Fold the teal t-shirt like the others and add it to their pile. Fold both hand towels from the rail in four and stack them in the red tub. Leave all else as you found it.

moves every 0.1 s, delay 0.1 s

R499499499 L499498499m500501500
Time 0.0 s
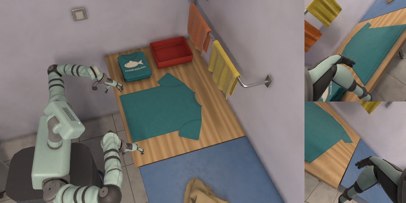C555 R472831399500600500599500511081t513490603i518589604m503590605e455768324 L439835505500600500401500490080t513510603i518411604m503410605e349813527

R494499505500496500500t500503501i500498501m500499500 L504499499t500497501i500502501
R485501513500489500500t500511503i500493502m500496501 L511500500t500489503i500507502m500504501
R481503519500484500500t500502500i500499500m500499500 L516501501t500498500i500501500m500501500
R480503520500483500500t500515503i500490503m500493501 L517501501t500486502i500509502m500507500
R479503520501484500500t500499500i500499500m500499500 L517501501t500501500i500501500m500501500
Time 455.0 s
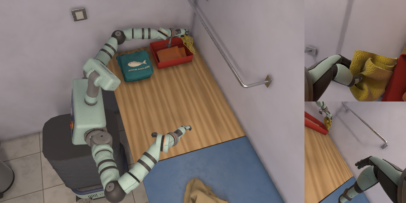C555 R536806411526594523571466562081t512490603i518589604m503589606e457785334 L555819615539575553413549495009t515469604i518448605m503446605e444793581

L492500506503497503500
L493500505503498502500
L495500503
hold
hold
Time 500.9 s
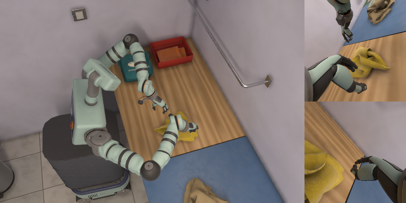C555 R551840434500600500596500528000t526552594i522592603m505532568e494793360 L509834468495600501405495531046t513490605i518431605m503431606e467768544

Rt490458499m499547516
hold
Rm500511499
hold
hold
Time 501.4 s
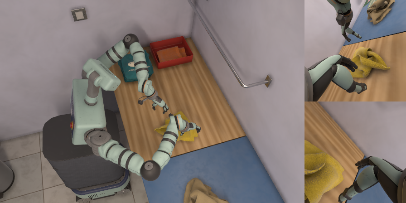C555 R551840434500600500596500528081t513491604i518589604m503588605e494793360 L509834468495600501405495531046t513490605i518431605m503431606e467768544

R500501502500502500500t500501500i500496501m500498500 L498505493500505500500
R500505503500505500500m500498500 L498510486500511499500t500499500i500501500m500501500
R501507503500506500500t500509502i500491502m500494500e505499508 L498512485499512499500
R501507503500506500500t500508501i500494500e505500508 L498511486499512499500
R500506503500506500500t499508501i500495500m500494500 L498511487499512499500
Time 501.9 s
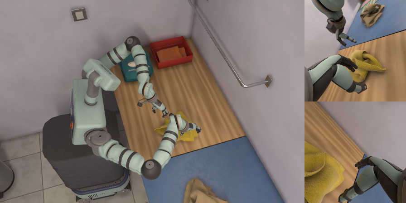C555 R552842435500600500597500523081t513492604i518585605m503587605e495793362 L509838464496600502410496543045t513489605i518432605m503432606e470772542

R499506502500505500500i500497500m500494501 L498511488499512499500
R499507501500505500500t500504500i500496500m500494500 L498511489499512499500
R499507501500506500500t500503500i500495500m500492500 L498511491499511499500
R499507501500506499500t500504500m500495500 L497511492499508499500
R499508501500505499500t500506500i500496500m500495500 L497510493499506499500
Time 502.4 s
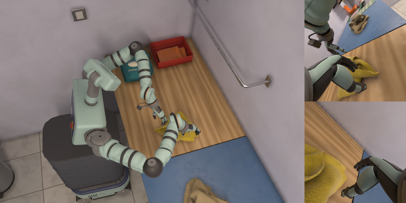C555 R552847436500600500599500512064t513501605i517577606m504578605e497794365 L508845457498600501422498562044t513489605i518432605m503432606e475780541

R499508501500505500500t500504500i500495500m500495500 L498510493500505499500
R499508500500506500500t500506500m500495500 L498510494500505499500
R498508500500506500500t500503500i500496500m500495500 L498510495499505500500
R498508501499506500500t500506500i500495500m500495500 L498509495499505500500
R499508501499505500500t500509500i500495500m500495500 L498509497499505499500
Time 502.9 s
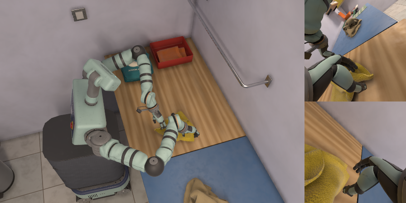C555 R552852436500600501600500501050t513508605i517570605m504570605e499796367 L508852453499600501429499570044t513489605i518432605m503432606e478786539

R499508501500505500500t500503500i500495500m500495500 L498509498499505499500
R499507500t500504500i500495500m500495500 L498509499500503500500
R499507500t500501500i500499500m500499500 L499508500
R498507500t500506499i500496499m500499499 L499507501
R498507500t500500499i500499500m500499500 L499507501
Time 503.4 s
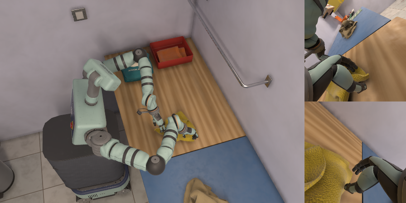C555 R553857436500600500600500494037t513514605i517564605m504563605e500798369 L507858452500600500434500575044t513489605i518432605m503432606e479791539

R499507501t500505499i500496500m500497500 L499507500
R499507501t500499500i500500501m500499500 L498507500
R499506501t500504500i500498500 L498506501
R499505500t500499501i500501500m500501500 L499505501
R499503500 L499503500
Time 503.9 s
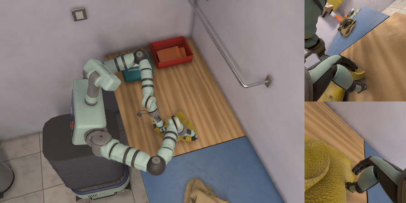C555 R552862436500600500600500494032t513517604i517561606m504562605e501801369 L507862452500600500434500575044t513489605i518432605m503432606e480795539

R499502500 Lm500501500
hold
Rt500498500i501501500
Rt499500500i501498500m500498500 Lt500498500i500503500m500503500
Rt500503500m500499500 Lt500497500i500502500m500501500
Rt500509499i500494499m500498500 L500501500t500493499i500505499m500502500
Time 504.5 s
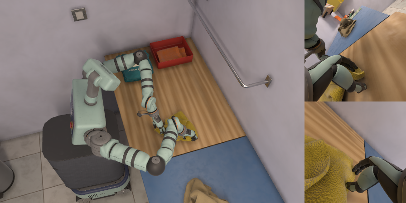C555 R552862436500600500600500494032t513518604i518561605m504562605e501801369 L507863452501600500434501575043t513488605i518433605m503432605e480796539

R499501500t501514497i499491498m500497499 Lt500496500i500505500m500504501
Rt501514497m500496499 Lt500496500i500505500m500504501
Rt501512497i500493498m500496499
L499501501i500501500m500501500
Ri500497500m500497500 Lt500493499i500504500m500502500
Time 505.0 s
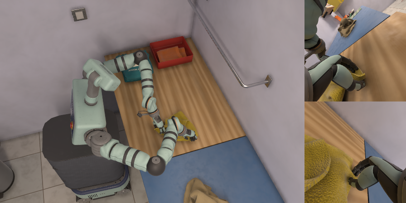C555 R552863436500600500600500494011t513531602i517552603m504557604e501801369 L508863451500600499434501575034t513483604i518437605m503436605e480796539

Rt500502500 Lt501488497i500508498m500504499
Rt500499501i500499501 Lt501487497i500509498m500505499
Rt500500501i500499500 Lt501490497i500508498m500505499
Rt500503499i500497499m500498500 Lt500494499i500506499m500504500
Rt500504499i500496499m500497500 L499500500t500496499m500503500
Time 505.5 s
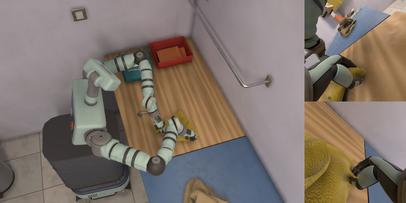C555 R552863436500600500600500494009t513532602i518551604m504555604e501801369 L508863451500600500434500575015t514470602i518445604m503440604e480796538

Rt500505499 Lt500497500i500504500m500503501
Ri500496499 L500500500t500497500i500504500
Rt501505499i500495499m500498500 Lm500503500
Rt500506499 L499500500t500496499i500504499m500503500
Rm500498500 Lt500496499i500505499m500504500
Rt500506498i499494498m500497499 L500500500t500495499
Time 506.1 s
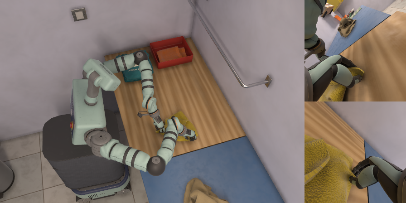C555 R552863436500600500600500494005t514534602i518550604m504552604e501801369 L508863451500600500434500575008t514467602i517449604m503444604e480796538

Rt500507497i499493498
L500500500i500504499m500503500
Lt500495499i500505499
Rt501507498 Lm500503500
Lt500494498
R499497500 L499497501i499505499m500503500
R499492500m500498500 L499492501i499506498m500503499
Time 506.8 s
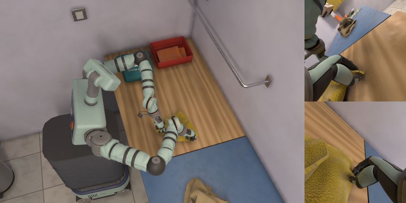C555 R552863436500600500600500494004t513534603i517549604m504551604e501801369 L509863451500600500434500575003t514466602i518451604m503448604e480796537

R499487500i500493498 L499487501t500493498m500503499
R498483500m500497500 L498483502i500506498
R498480501t501508497m500497499 L497481502
R499480501i500492498 L497481502t500493497i500507498m500501500
R499488500 L498488502
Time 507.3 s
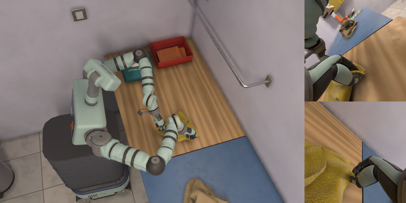C555 R552856436500600500600500494003t513534603i517549605m504550604e500798368 L508856451500600500434500575002t514465603i517451605m503451604e479791538

R499495500 L499495501t500492497m500502500
Rt501509497m500497499
hold
hold
R499490501500499499500t501511496i499491497m500497499 L498490503500501499500t500490496i500508497m500502499
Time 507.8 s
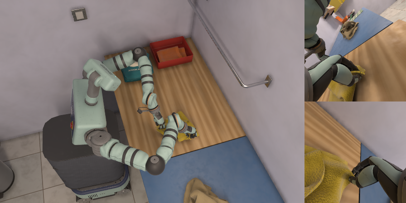C555 R552853436500600500600500494003t513534603i518548605m504549604e500796368 L508853451500600500434500575001t514465603i517452605m503452604e478789539

R499482501500498498500t501512495i499490496 L498482506t501489496i500509497
R498479502500498498500 L498480508500501498500e493487508
R498479502500498498500m500496499 L499480509500501498500
R499479502500497498500 L499479511500501498500i499510496m500502499
R499479502500497498500 L500479512500501498500t500489495
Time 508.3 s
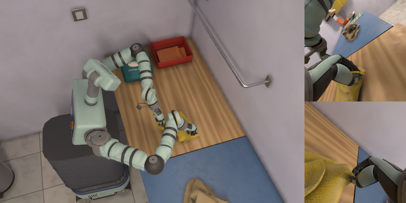C555 R552845436503600500600497497002t513534603i517548605m504549604e498793367 L508845454502600500435502576001t514465603i518452605m503452604e475783542

R499478502500498498500t501513495 L501478512500502499500
R499478501500498498500 L500478512500502499500
R499477501500498498500 L500478514500501498500
R499476502500497498500 L501477514500501498500
R499476502500497497500e498491501 L501477515500501498500
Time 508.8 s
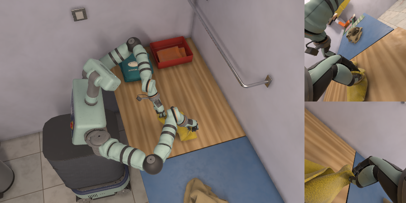C555 R553834437507600501600493502002t513534603i517548605m503548605e497789366 L509834461506600500437504578000t514465603i518452605m503452604e470778549

R499476502500498497500e498490501 L501476516500502498500
R499475503500498497500 L502475518500502498500t501489496
R500474503500497497500 L504474520500502497500
R500473502500497497500 L504473522500502497500
R500472502500497497500 L505472524500502497500
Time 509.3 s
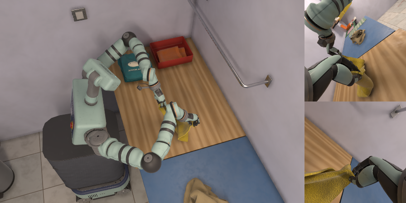C555 R553821438512599501599488507002t513534603i517549605m503548605e495784366 L511821471510599499440507580000t514465603i518452605m503452604e463775557

R500471503500497497500 L506472525501502497500m501503499
R500472503501497497500i500489496 L506473526501502497500
R500473503501497497500 L507473526500502497500
R500475503500497497500 L507475525500502497500m500503499
R500476503500497497500 L506477525500502497500
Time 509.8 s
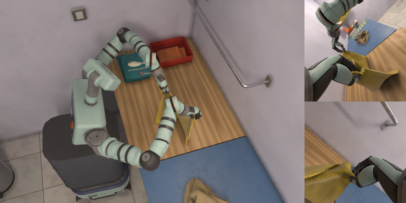C555 R554806439517598503598483513002t514534603i518549605m503548605e494779367 L515806485516599499444510582000t514465603i518452605m504452604e456774565

R499479503500498497500 L506479524500502497500
R499481503501498497500 L505480523501502497500
R499481503501498497500 L505482523501502497500
R499482503500498497500 L505482523501502497500
R500482504500498498500 L505482524501502498500
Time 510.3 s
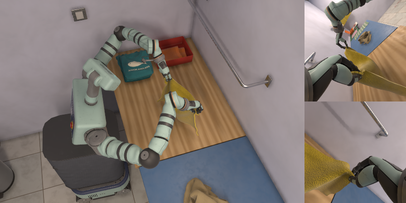C555 R555795441522597504596477517002t514534603i518549605m503548605e493777368 L519795498522598498448513585000t514465603i518452605m504452604e451775570

R499483504501498498500 L506483523500502498500e497500502
R499484504501498497500 L506484523500503497500e496501503
R499485504501498497500 L505485522501503497500e498501502
R499486504501498497500 L504487520501502497500
R498489503500498497500 L504490519500502497500
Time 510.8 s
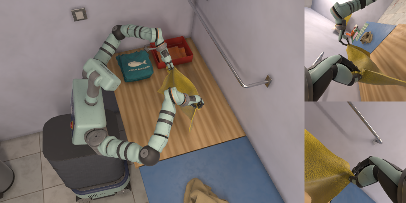C555 R555786444527596506594473521002t514534603i518549605m503548605e493774370 L524786511526596497453515587000t514465603i518452605m504452604e448775572

R499492502500498498500 L504492517500502497500
R499495502501498498500 L504495515501501497500
R499497502501498498500 L504497513501501498500
L503498511
R499498501500499499500 L503498511501501499500
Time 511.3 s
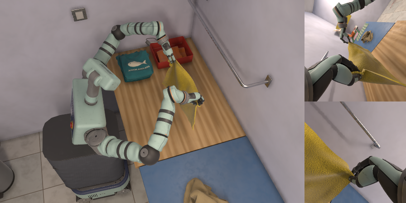C555 R555783445530595508592469524002t514534603i518549605m503548605e493774371 L527783521531595497457517589000t514465603i518452605m504452604e447776573

L503498510501501498500
R498499501500499499500 L503499510
R498499501 L502499509501501499500
R499498501501499499500 L502498508501501499500
L502498507
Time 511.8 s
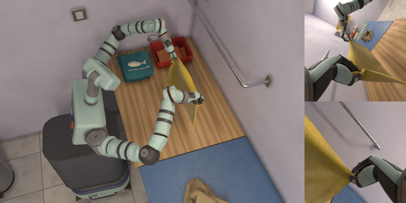C555 R555783446532595508591467525002t514534603i518549605m503548605e493774371 L529783527533594498459517590000t514465603i518452605m504452604e447778574

R498499500 L502498506500500499500t501489495
R498499500500499499500 L502498504501501498500
L501498503
L500499502
hold
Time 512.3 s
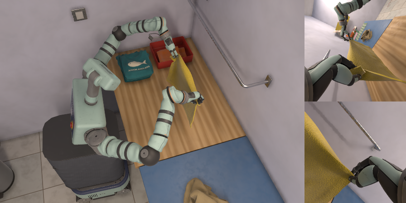C555 R555783447533594510590466527002t514534603i518549605m503548605e493775370 L531783530535594498461517590000t514464603i518452605m504452604e448778574

hold
hold
hold
hold
R499498498 L499498499
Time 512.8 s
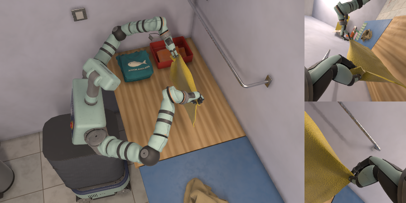C555 R555783447533594510590466527002t514534603i518549605m503548605e493775370 L531783530535594498461516590000t514464603i518452605m504452604e448778574

hold
hold
L498498499
hold
hold
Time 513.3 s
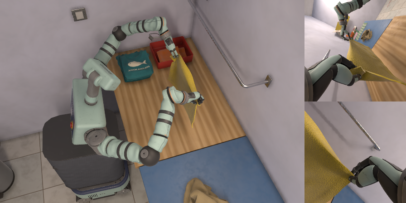C555 R555783446533594510590466527002t514534603i518549605m503548605e493775370 L531783530535594498461516590000t514464603i518452605m504452604e448778574

hold
hold
hold
hold
hold
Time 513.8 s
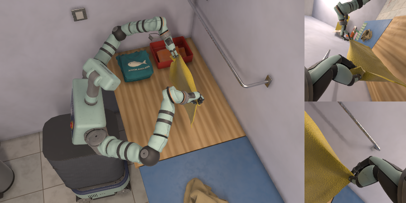C555 R555783446533594510590466527002t514534603i518549605m503548605e493775370 L531783530535594498461516590000t514464603i518452605m504452604e448778574

hold
hold
hold
hold
hold
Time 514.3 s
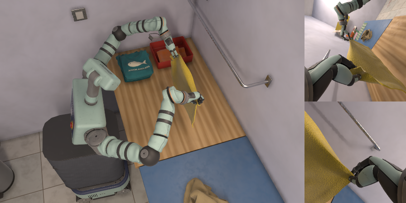C555 R555783446533594510590466527002t514534603i518549605m503548605e493775370 L531783530535594498461516590000t514464603i518452605m504452604e448778574

hold
hold
hold
hold
hold
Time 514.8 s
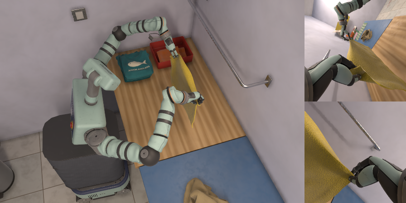C555 R555783446533594510590466527002t514534603i518549605m503548605e493775370 L531783530535594498461516590000t514464603i518452605m504452604e448778574

hold
hold
hold
hold
hold
